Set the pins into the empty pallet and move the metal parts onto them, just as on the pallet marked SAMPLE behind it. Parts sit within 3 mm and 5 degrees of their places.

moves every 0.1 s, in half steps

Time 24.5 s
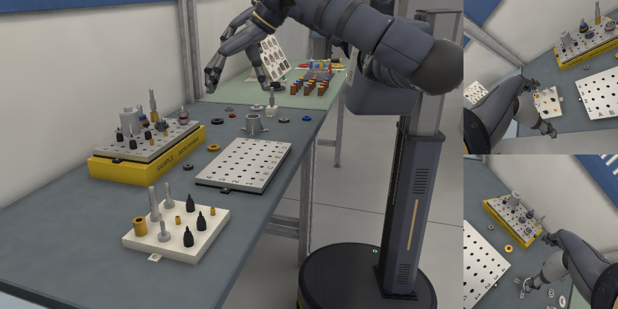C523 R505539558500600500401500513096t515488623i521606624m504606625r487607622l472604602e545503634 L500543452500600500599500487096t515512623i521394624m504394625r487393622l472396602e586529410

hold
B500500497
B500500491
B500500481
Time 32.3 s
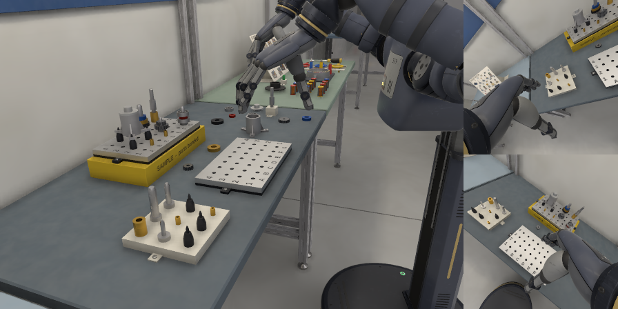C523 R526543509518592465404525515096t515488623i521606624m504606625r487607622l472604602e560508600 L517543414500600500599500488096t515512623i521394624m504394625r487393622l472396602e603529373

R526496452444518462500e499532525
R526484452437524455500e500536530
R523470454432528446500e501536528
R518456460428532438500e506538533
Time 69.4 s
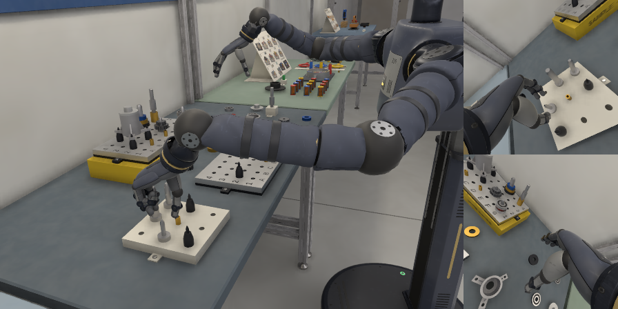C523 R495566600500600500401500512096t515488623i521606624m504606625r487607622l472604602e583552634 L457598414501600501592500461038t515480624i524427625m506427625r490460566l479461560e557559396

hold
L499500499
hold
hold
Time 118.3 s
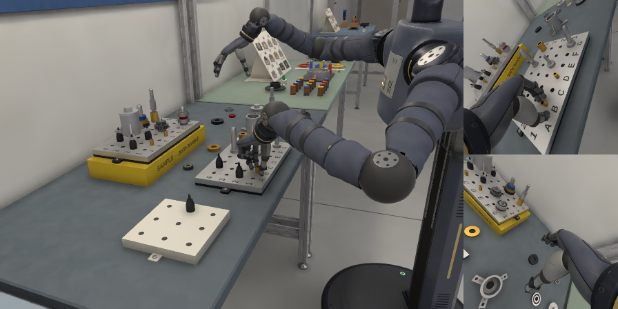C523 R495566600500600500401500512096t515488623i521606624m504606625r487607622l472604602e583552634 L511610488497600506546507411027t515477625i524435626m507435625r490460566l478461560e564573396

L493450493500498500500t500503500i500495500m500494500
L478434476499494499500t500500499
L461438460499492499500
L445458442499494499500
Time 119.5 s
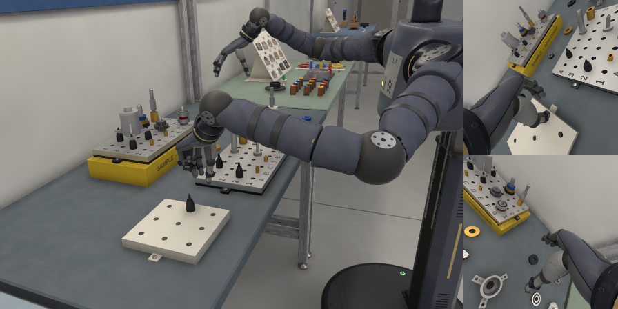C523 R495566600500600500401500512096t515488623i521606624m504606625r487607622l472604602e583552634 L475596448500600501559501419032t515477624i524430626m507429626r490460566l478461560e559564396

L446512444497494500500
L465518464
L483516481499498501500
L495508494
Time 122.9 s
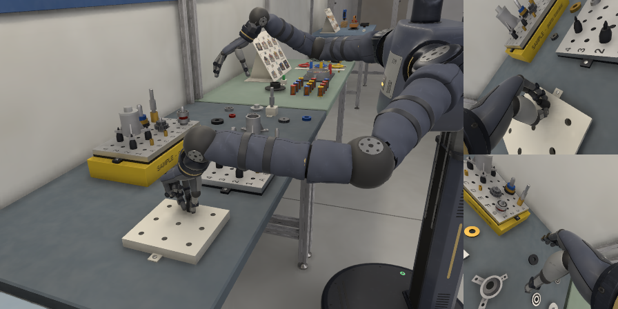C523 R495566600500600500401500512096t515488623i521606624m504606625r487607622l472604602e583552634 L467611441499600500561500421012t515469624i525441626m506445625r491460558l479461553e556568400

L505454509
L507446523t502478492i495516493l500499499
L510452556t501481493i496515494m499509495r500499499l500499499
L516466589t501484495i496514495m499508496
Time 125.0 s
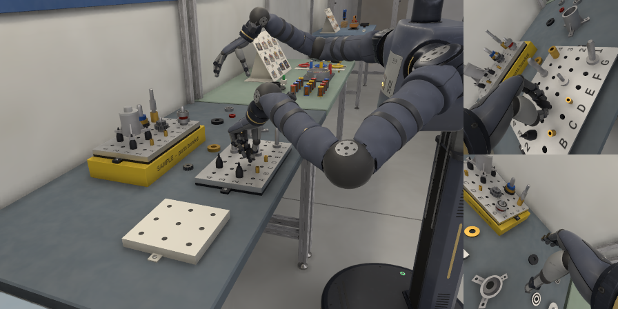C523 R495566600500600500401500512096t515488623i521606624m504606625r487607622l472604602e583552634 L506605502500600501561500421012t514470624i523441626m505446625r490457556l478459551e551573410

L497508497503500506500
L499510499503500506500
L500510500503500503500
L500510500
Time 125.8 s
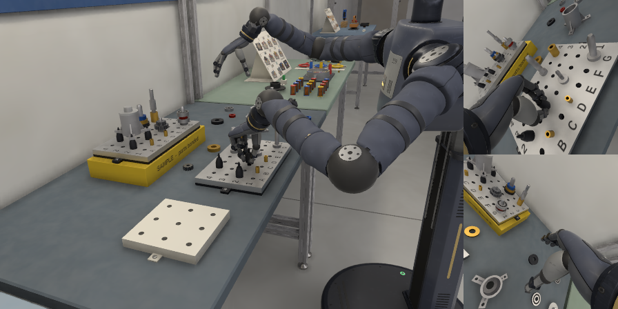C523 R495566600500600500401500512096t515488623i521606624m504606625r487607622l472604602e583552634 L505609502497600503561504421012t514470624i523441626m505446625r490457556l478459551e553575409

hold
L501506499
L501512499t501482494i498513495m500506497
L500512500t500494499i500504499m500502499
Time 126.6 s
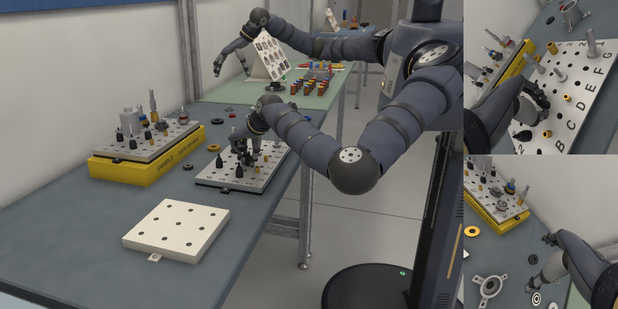C523 R495565600500600500401500512096t515488623i521606624m504606625r487607622l472604602e583552634 L505611501497600503561504421017t514473624i523438626m505443625r490457556l478459551e554576409

Lt501508500i500491500m500487500r500502504l500501503
Lt501509500r500501503
Li501496499m501492500r500502507l501502506
Lt501505500m501497500r500500504l501501503
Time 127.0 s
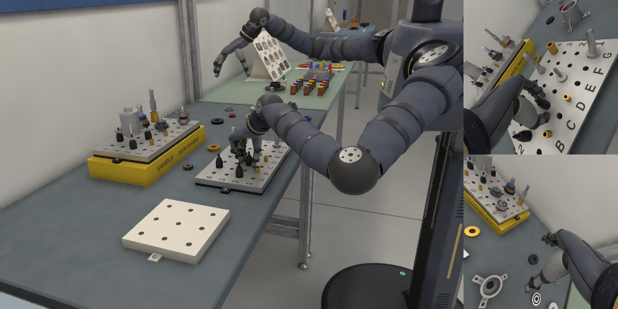C523 R495566600500600500401500512096t515488623i521606624m504606625r487607622l472604602e583552634 L505611501497600503561504421034t515480624i523430626m506431625r490459560l478460554e554576409

Lt500503501r500500504
Lr500500502l500500502
Lt500501501r500500502l500501502
Lr500500502l500501502
Lt500500501r500501501l500500502
Lr500501501
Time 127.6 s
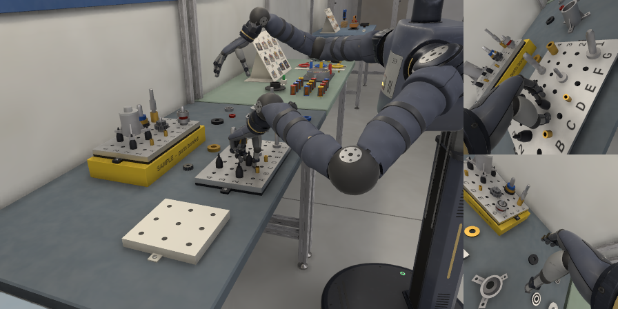C523 R495565600500600500401500512096t515488623i521606624m504606625r487607622l472604602e583552634 L505611501497600503561504421036t515481625i524431625m506430625r490459565l478461559e554576409

Ri501500500r500489501l500498501 Lt500499500
Ri502500500m501500500r500458494l502476507
Ri502500500m502500500r502437467l506446496
Rm502500500r503450448l507439468 Lt500499499
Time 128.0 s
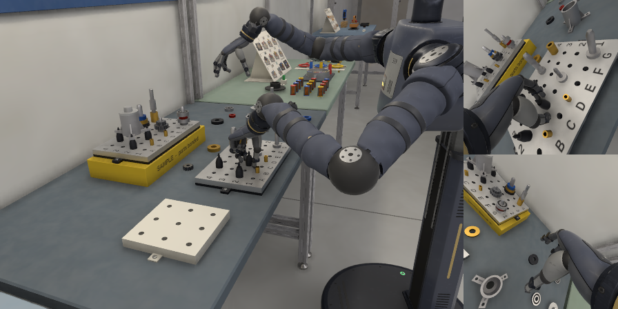C523 R495565600500600500401500512096t515488623i523606624m505606625r488549602l476562605e583552634 L505611501497600502561504421035t515481625i524431625m506430625r490460566l478461559e554576409

Rl505462455 Lt500498499
Rl501489465 Lt500498500
Rl500500486 Lt500498500
Rt500501500i501498501m500499500r500501495l500502494 Lt500498500
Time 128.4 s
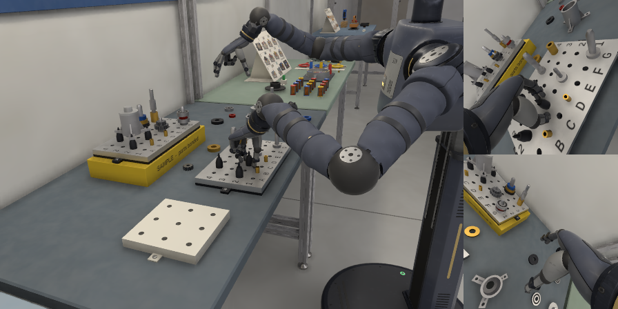C523 R495565600500600500401500512096t515488623i523606624m506606625r490539571l478538563e583552634 L505611501497600502561504421035t515480624i524431625m506430625r490460566l478461559e554576409

R498508513500502500500t500509501i500488501m500491500 L500488500
R497522532500504500500t500511501i500486501m500488500 L500470500t500498500
R496536555500508500500t500514501i500489500m500488500 L494444497t500498500
R495548575500510500500t500512500i500490499m500488500 L488424490t500498500
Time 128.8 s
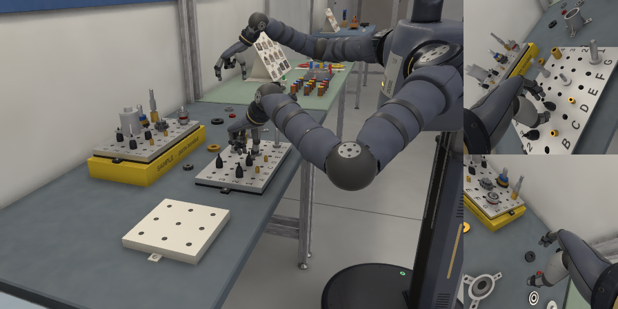C523 R494571609500600500401500516075t515502625i524591626m506593625r490540566l479540560e586553636 L504602501497600503561504421032t515478624i524431625m506430625r490460566l478461559e552573409

R493556585500510500500t500512500i500489500m500488500 L472424472
R492558586500510500500t500506500i500495500m500489500 L451440450499500499500
R492558586501510501500t500506500i500496500m500495500 L438454438
R492558586501510501500t500505500i500497500 L432460434499500499500
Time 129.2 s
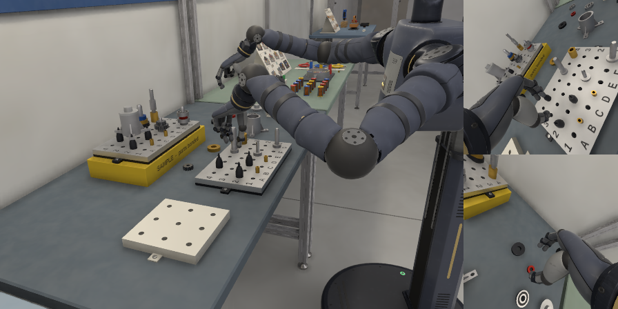C523 R493583626500600500403500522057t515510624i523583625m506582625r490540566l479540560e592557638 L495590491497600502561503421031t515477624i524431625m506430625r490460566l478461559e551566406

R493558587500512500500t501520497i500489499m500492498r500500498l500500498 L432462434
R493558587500512500500t500505500i500497500m500496500r500500499l500500499 L434462436499500499500
R492560586501510501500t500496500i500502500m500500501r500500501l500499500 L434462433
R492558586501510501500m500504501r500500501 L434462433
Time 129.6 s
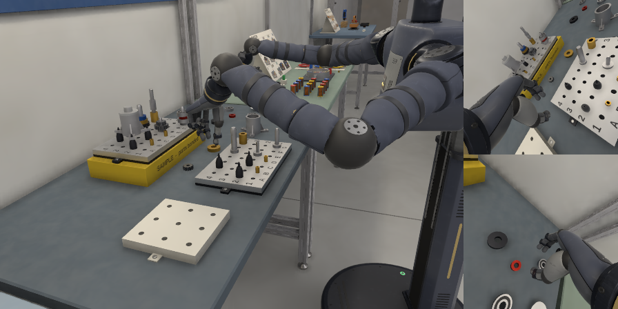C523 R491598648500600500405500531047t515517624i523579625m506579626r490540566l478539559e593560639 L479581475499600501561502421031t515477624i524431625m506430625r490460566l478461559e549561405

R493558582500512500500 L432464434499500499500
R494560576501512501500 L432464434
R493554558503508500500 L434466436
R497540535 L436472439497500500500
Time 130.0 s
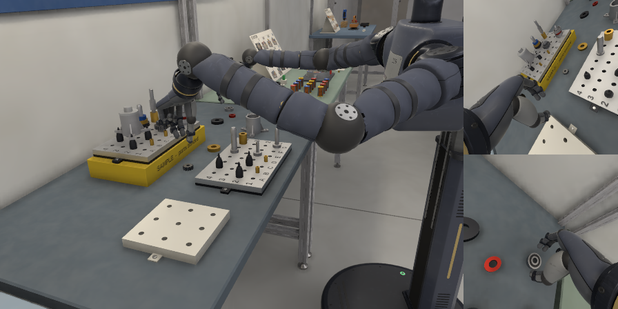C523 R489610663501600500407501538052t515513624i523580625m506581625r490540566l478539559e590563636 L464573460500600501561501421031t515477624i524431625m506430625r490460566l478461559e545554410

R498522515501502501500 L450484448
L468500464
L484506482
R500500497
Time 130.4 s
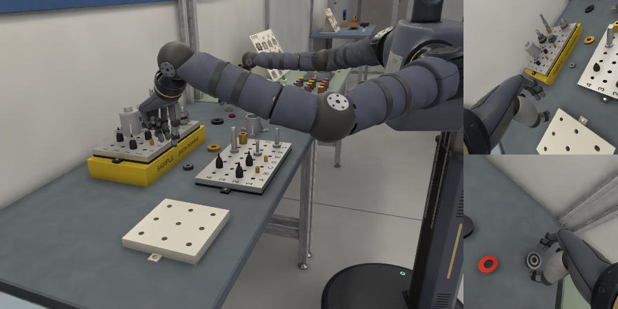C523 R489612664500600500408500538052t515513624i523580625m506581625r490540566l478539559e589564635 L457573454500600500561500421031t515477624i524431625m506430625r490460566l478461559e542551414

hold
L500500500
R500500500
hold
R500502500
R501516501e499498501
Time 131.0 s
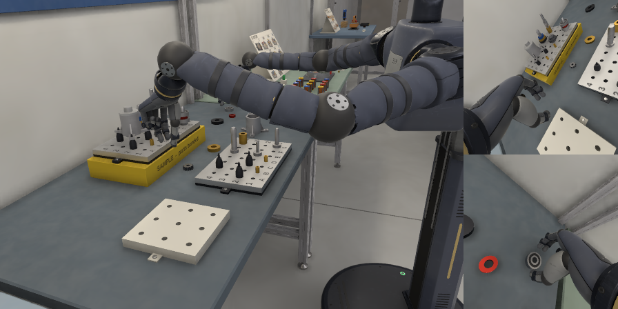C523 R489612664500600500408500538052t515513624i523580625m506581625r490540566l478539559e589564635 L457573454500600500561500421031t515477624i524431625m506430625r490460566l478461559e542551414

R501528501t500503500i500497500m500496500
R500526503t500506500i500498500m500498500r500500499
R500520500t500503500i500497500m500497500r499500500
R500510500t500504500
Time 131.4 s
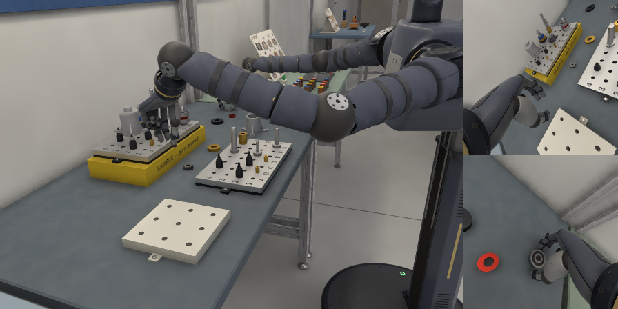C523 R489617664500600500408500538045t515517624i523578625m506578625r490540566l478539559e589565635 L457573454500600500561500421031t515477624i524431625m506430625r490460566l478461559e542551414

Rt500508499i500496500m500496499r500500497l501501498
Rt500510499i500496500m500495499l501501497
Rt501509499i500496500m500495499
Rt501507499i500495499m500496499r500500497l501501498
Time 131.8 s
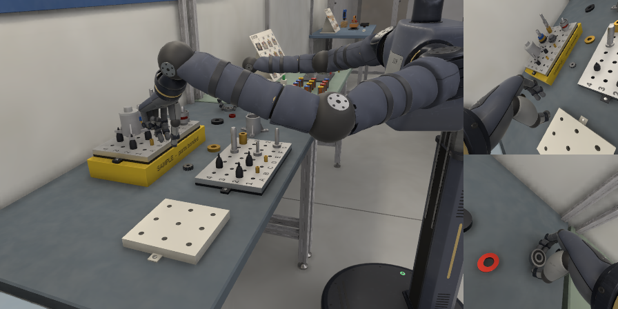C523 R489617664499600500408499538037t515522624i524575625m506574624r490540563l479540557e589565635 L458573454500600500561500421031t515477624i524431625m506430625r490460566l478461559e542551414

Rt501508499i500494499l501501498
Rm500496500r500500497l500500498
Rr500500497l500500498
hold
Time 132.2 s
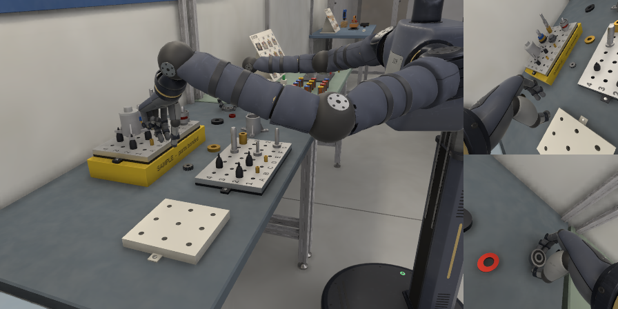C523 R489617664500600500408500538036t515522624i524574625m506573625r490540559l479540554e589565634 L458573454500600500561500421031t515477624i524431625m506430625r490460566l478461559e542551414

Rm500496499r500501497l500501498
R501500499
R500484497
R502464490r500501499l500501498
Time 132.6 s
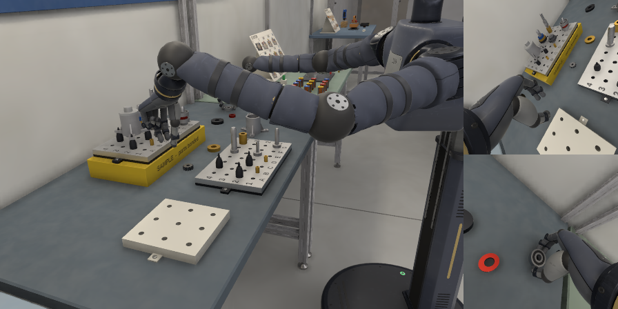C523 R489615664500600500408500538036t515522624i524574625m506573625r490541557l478541552e589565635 L457573454500600500561500421031t515477624i524431625m506430625r490460566l478461559e542551414

R503442465
R506436438 L501500499
R507450415r499501499
R507470404
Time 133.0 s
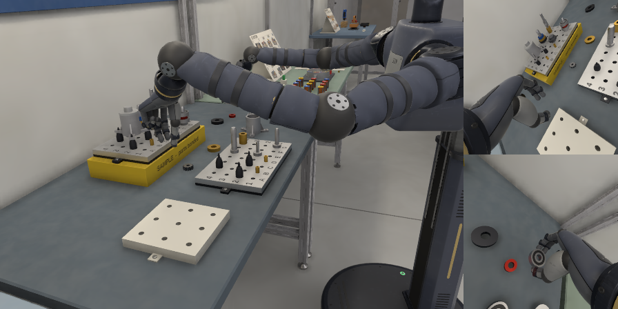C523 R490604649499600501408499538036t515522624i524574625m506573625r490542556l478542550e593562638 L457573454500600500561500421031t515477624i524431625m506430625r490460566l478461559e542551414

R509484397
R512488397
R513486396e496500498
R515486397e492498497
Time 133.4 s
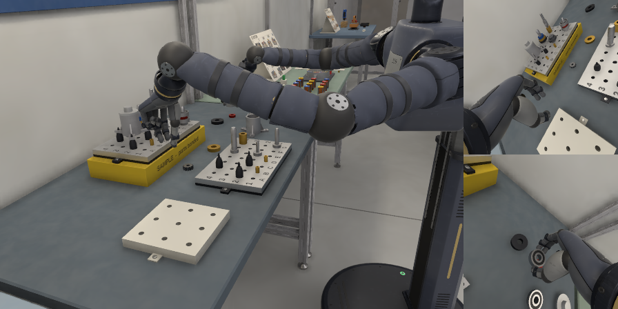C523 R493601626499600501408499539036t515522624i524574625m506573625r490542556l478542550e594563638 L457573454500600500561500421031t515477624i524431625m506430625r490460566l478461559e542551414

R518486397
R519488396
R523488398
R526486401
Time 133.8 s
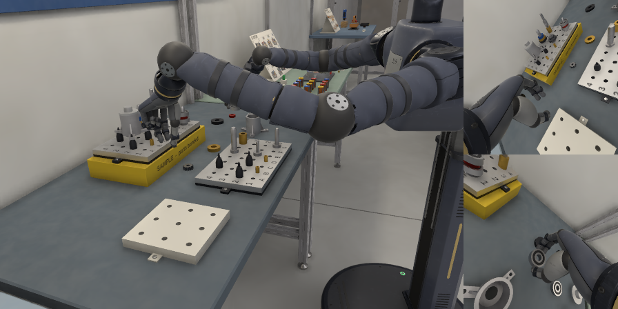C523 R498598603499600500408499539036t515522624i524574625m506573625r490542556l478542550e590565636 L457573454500600500561500421031t515477624i524431625m506430625r490460566l478461559e542551414

R527486399
R530486400
R534488401e463506474
R539488403
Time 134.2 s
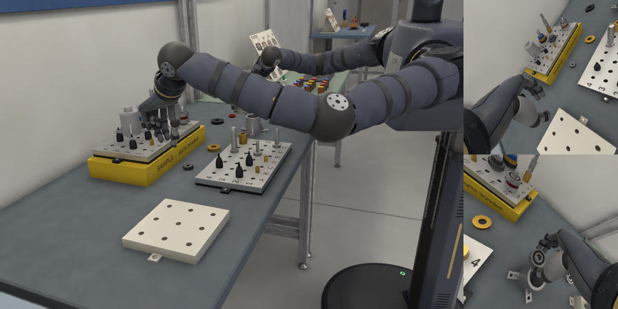C523 R505595581499600500408499539036t515522624i524574625m506573625r490543556l478542550e583567630 L457573454500600500561500421031t515477624i524431625m506430625r490460566l478461559e542551414

R541486406
R544486406
R544486406
R546486407e448492455
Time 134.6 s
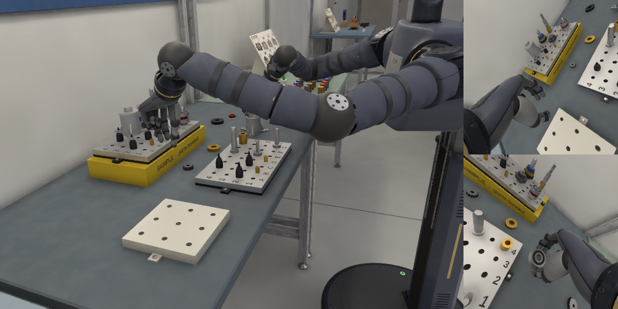C523 R515593560499600500408499539036t515522624i524574625m506573625r490543556l478542550e573570621 L457573454500600500561500421031t515477624i524431625m506430625r490460566l478461559e542551414

R548488407e444466456
R550488409e441452453
R550492412e442448448
R545498421e449448449
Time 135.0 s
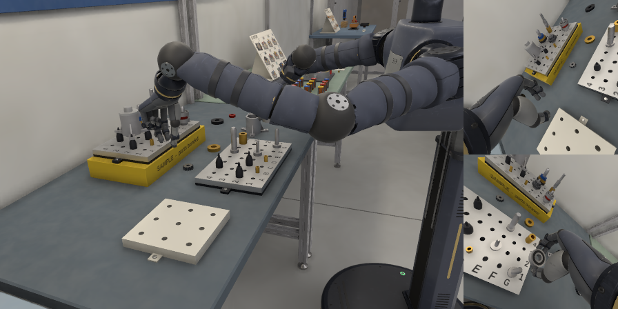C523 R526591541499600500408499538036t515522624i524574625m506573625r490543556l478542550e561561611 L457573454500600500561500421031t515477624i524431625m506430625r490460566l478461559e542551414

R531508445e465458462
R518514470e481474476
R509510489e492488491 Le504494496
hold
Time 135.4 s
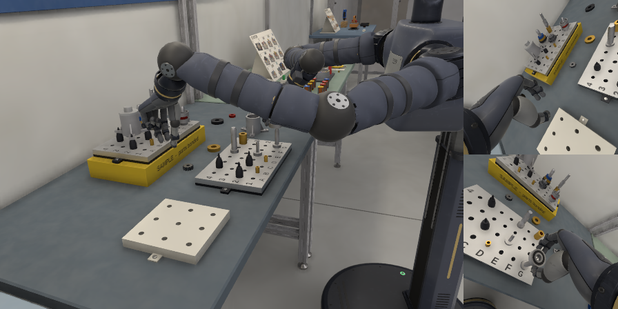C523 R530593535500600500408499539036t515522624i524574625m506573625r490543556l478542550e556555605 L457573454500600500561500421031t515477624i524431625m506430625r490460566l478461559e542550414

hold
hold
R504504499500500497500e499494499
R507510502502500496500e499490499
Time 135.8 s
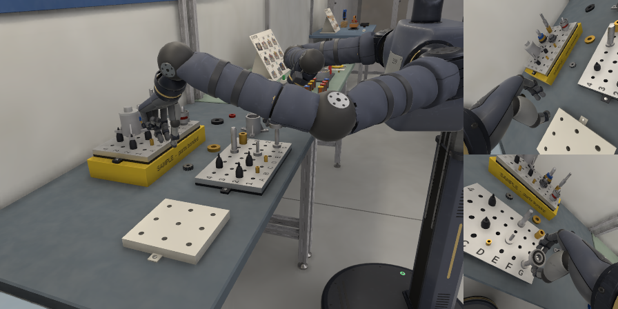C523 R530594535501600501408501539036t515522624i524574625m506573625r490543556l478542550e556554605 L457573454500600500561500421031t515477624i524431625m506430625r490460566l478461559e542550414

R506516503e500492500
R503522503e501492504
R501532501e501492504
R500540500e500494500
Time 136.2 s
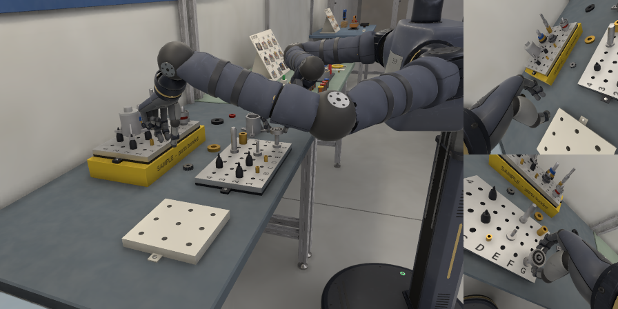C523 R531600535502600501408501538036t515522624i524574625m506573625r490543556l478542550e556552605 L457573454500600500561500421031t515477624i524431625m506430625r490460566l478461559e542550414

R500546500e501506501
R500546500t501507499i499497500m500497499e503518500
R500534500t500502500i500499500m500499500e501512499
R500518500t500499500i500501500m500501500e501508499
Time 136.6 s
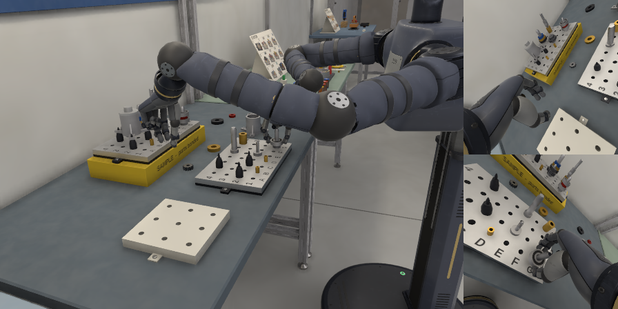C523 R531608535502600501408501538038t515521624i524574625m506573625r490543556l478542550e556554605 L457573454500600500561500421031t515477624i524431625m506430625r490460566l478461559e542550414

Rt500498500i500502500m500502500
Rt500497500i500503500m500504500
Rt500496500i500504500m500505500
Rt500495500r500500503l500498504
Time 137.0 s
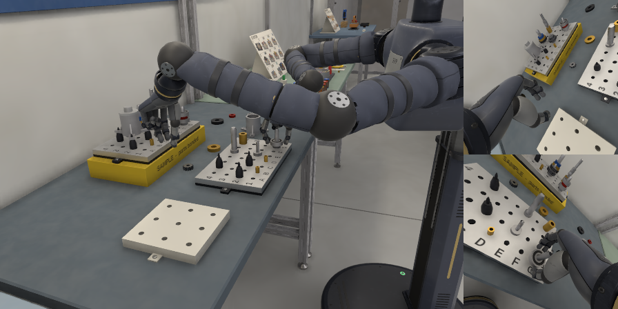C523 R531609535502600501408501539045t515518624i524578625m506578625r490542556l478542551e556555605 L457573454500600500561500421031t515477624i524431625m506430625r490460566l478461559e542550414

Rt500496500r500499504l500499503
R503498500t500497500m500501500r500498507l501498506
R501480499r500499504l501499502
R499456501t500496500i500504500m500504500r500500504l500500502e494458503
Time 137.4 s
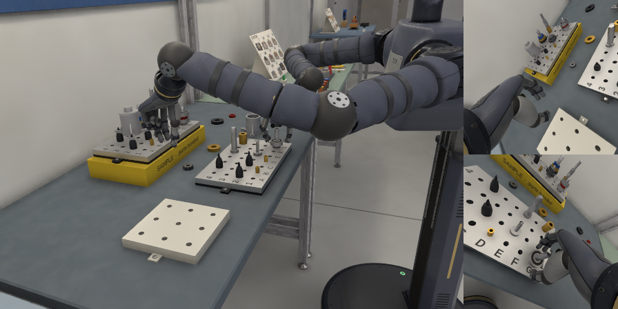C523 R531606535502600501408501539050t515514624i524579625m506580625r490541562l478539556e556554605 L457573454500600500561500421031t515477624i524431625m506430625r490460566l478461559e542550413

R495432507500498500500t500493500i500507500m500507500r500500502l500500502e495418510
R489422518500496500500r500500502e506420522
R472444547500492500500r500500502e532454550
R454478577500488500500l501500502e554480578
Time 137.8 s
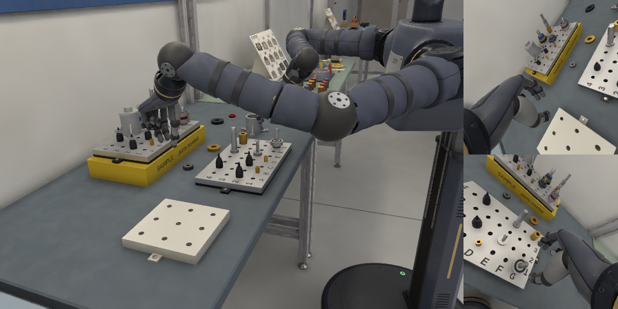C523 R527593540501600501406501535063t515508624i524586625m506586625r490541565l478539558e558540611 L457573453500600500561500421031t515477624i524431625m506430625r490460566l478461559e542550414

R446500592499486499500r500499501e567502585
R445508594500484500500e567516577
R445510591500484500500
R446508589499486501500
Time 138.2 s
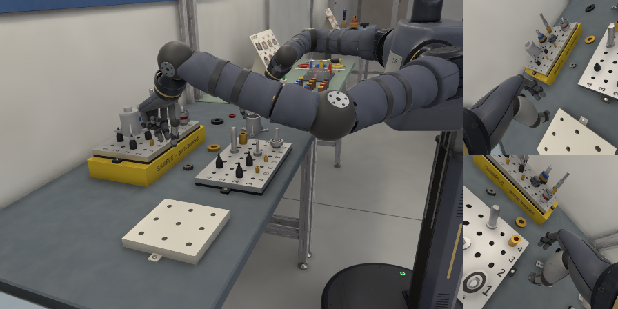C523 R515594560502600501403502524064t515507624i524586625m506586625r490540566l479539559e573541627 L457573454500600500561500421031t515477624i524431625m506430625r490460566l478461559e542550414

R446510589500486503500
R445510591500486503500
R445510591499486501500
R446510589500486500500e530498518 Le500500500
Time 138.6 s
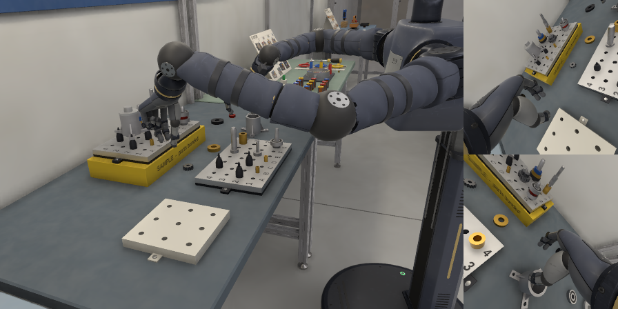C523 R503596580501600500401501513064t515507624i524586625m506586625r490540566l479539559e583543635 L457573454500600500561500421031t515477624i524431625m506430625r490460566l478461559e542550414

R446508589501486501500e519496512
R446508589500486503500
R446508589499486501500
R446510592499486501500
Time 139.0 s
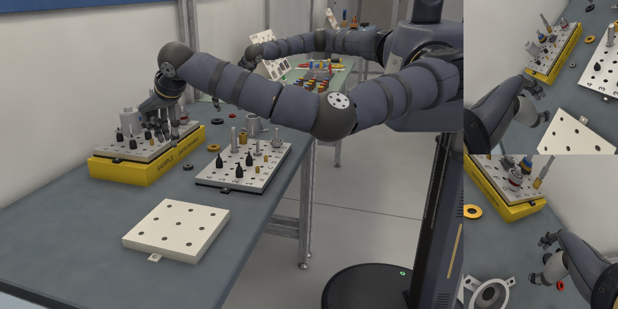C523 R489598603501600500400501501064t515507624i524586625m506586625r490540566l479539559e586543637 L457573454500600500561500421031t515477624i524431625m506430625r490460566l478461559e542550414

R446516589500484503500
R449526584501484501500
R459542567501486501500
R469554549501488501500
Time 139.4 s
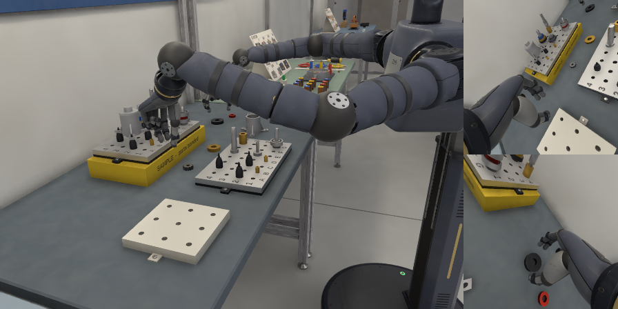C523 R479606619501600500401501490064t515507624i524586625m506586625r490540566l479539559e582548634 L457573454500600500561500421031t515477624i524431625m506430625r490460566l478461559e542550414

R485548528e482520486
R494532508501496501500e490508492
R500514500
R503504497500500500500
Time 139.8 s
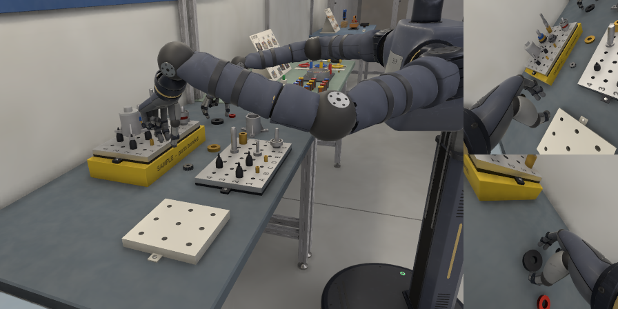C523 R477612622500600500401500487064t515507624i524586625m506586625r490540566l479539559e579551632 L457573454500600500561500421031t515477624i524431625m506430625r490460566l478461559e542550414

hold
R500500500
R500502500
R499514499
R499526499t500504500i500497500m500497500
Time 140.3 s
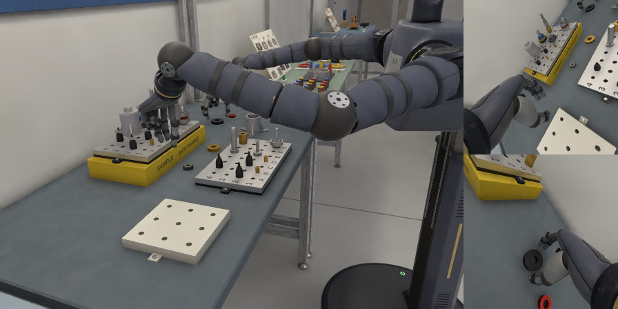C523 R477613622500600500401500487064t515507624i524586625m506586625r490540566l479539559e579551632 L457573454500600500561500421031t515477624i524431625m506430625r490460566l478461559e542550414

R500528500t500505500m500498500
R501522501t500503500m500497500
Rt500504500i500498500
Rt500499500i499500500
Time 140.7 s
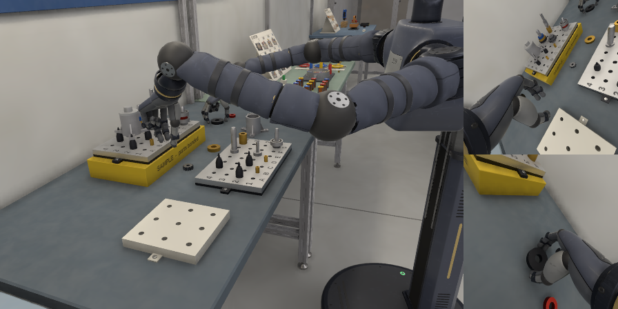C523 R477617622500600500401500487056t515512624i524583625m506583625r490540566l479539559e579553631 L457573454500600500561500421031t515477624i524431625m506430625r490460566l478461559e542550414

R500502500t500503500i500496500m500496500
Rt500504500i500495500m500495500
Ri500495500
Rt500499500i500495500m500495500
Rt499500500i499500500m501500500
Rt500505500i500498500m500499500
